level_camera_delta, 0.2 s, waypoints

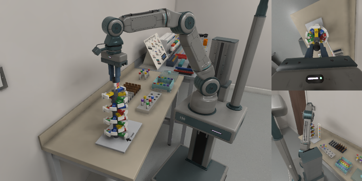R -86 358 803, 1 100 0, -80 0 61, 23. Base. Camera 1491, 1 46 89, 100 -2 0

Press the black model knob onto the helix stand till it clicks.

R498506497500500501490 B500500500
